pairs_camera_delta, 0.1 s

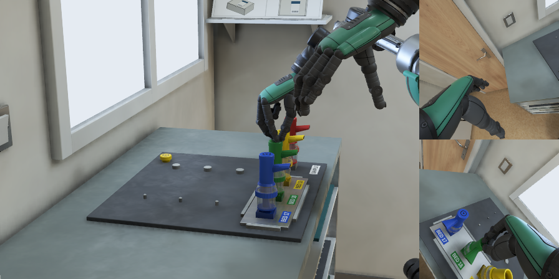R 144 -10 1417, -1 96 28, -99 2 -10, 0, tips 14 35 125, 23 48 125, 6 50 124, -10 40 66, -21 39 59. L 190 -53 948, 2 96 28, 99 -5 10, 96, tips 15 12 123, 21 -106 124, 4 -106 125, -13 -107 122, -28 -104 102. Base. Camera 553, -2 -96 -28

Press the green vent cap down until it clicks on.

R: position x=+1 y=+19 z=+8 rotation rx=+0.3 ry=+0.3 rz=-1.0 thumb thumb_x=+2 thumb_y=+10 thumb_z=-2 index index_x=-1 index_y=-4 index_z=-1 middle middle_x=+0 middle_y=-3 middle_z=+0 ring ring_x=+0 ring_y=+0 ring_z=-3 little little_x=+0 little_y=+1 little_z=-2 | L: position x=-3 y=+1 z=+1 rotation rx=+0.0 ry=+0.0 rz=-0.1 | base forward=+0 left=+0 turn_left=+0.0
